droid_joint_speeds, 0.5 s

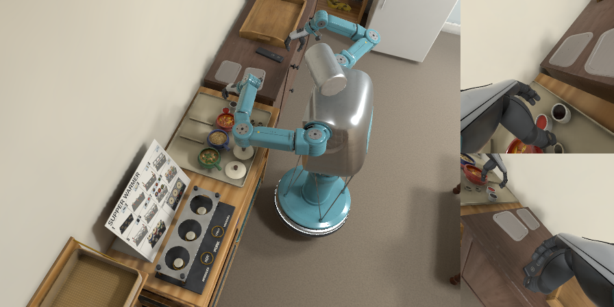R joints 117 119 -80 135 96 -71 7, 355 -438 178, 0 0 -100, 99 16 0, 37, tips 15 21 124, 24 73 125, 7 73 125. L joints 96 12 -81 97 47 -85 69, 563 -39 94, -1 1 -100, -97 25 1, 72, tips 15 -3 124, 24 -90 125, 7 -90 125. Torso joints 165. Base. Camera 165 1256 1579, 17 -54 -82, -94 -33 3

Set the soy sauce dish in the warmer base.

[0.00, 0.00, 0.00, 0.00, 0.00, 0.00, 0.00, 0.61, 0.000, 0.000, 0.000, 0.000, 0.000, 0.000, 0.000, 0.000, 0.000, -0.07, -0.12, -0.05, -0.16, -0.09, 0.07, 0.00, 0.25, 0.000, 0.000, 0.000, 0.000, 0.000, 0.000, 0.000, 0.000, 0.000, 0.000, 0.000, 0.000, 0.000]
